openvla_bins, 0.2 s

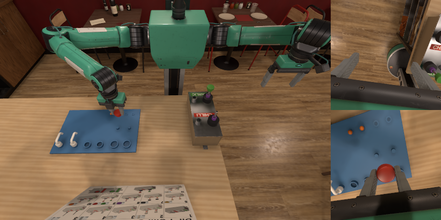R -231 11 747, 0 62 79, 100 7 -6, 36. L 470 -111 642, 1 62 79, -100 0 1, 110. Base. Camera 758, -1 -62 -79

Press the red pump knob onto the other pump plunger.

165 122 118 128 128 128 2 128 128 128 128 128 128 255 128 128 128
